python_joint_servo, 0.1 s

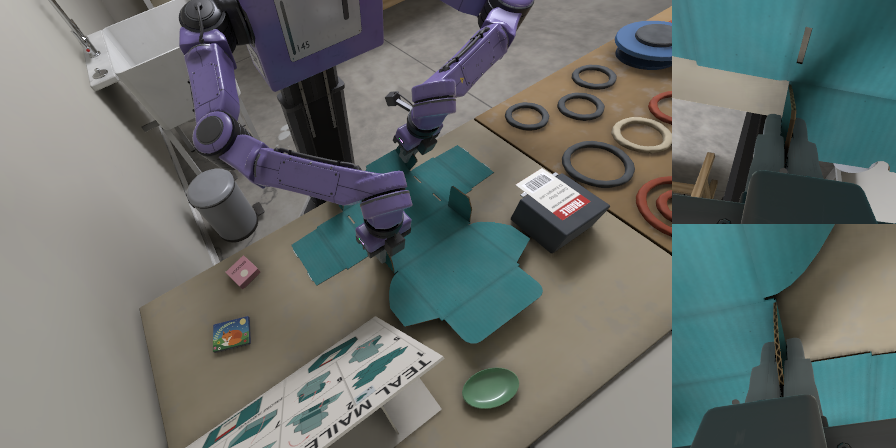R joints 71 21 106 63 -72 -113 71, 606 -135 39, -4 -1 -100, 9 -100 1, 7. L joints 71 30 97 99 -48 -118 114, 404 59 52, -33 -3 -94, 8 -100 0, 7. Torso joints 776. Base. Camera 890 -285 653, -55 13 -83, 45 88 -15
right.servo_j([1.239, 0.364, 1.858, 1.094, -1.259, -1.967, 1.245])
right.gripper.move(0.007)
left.servo_j([1.236, 0.519, 1.696, 1.727, -0.846, -2.055, 1.982])
left.gripper.move(0.007)
torso.move(0.776)
base.move(0.000, 0.000, 0.000)

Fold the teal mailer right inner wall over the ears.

right.servo_j([1.206, 0.493, 1.848, 1.346, -1.407, -1.826, 1.287])
right.gripper.move(0.000)
left.servo_j([1.268, 0.443, 1.655, 1.502, -0.605, -2.146, 1.913])
left.gripper.move(0.000)
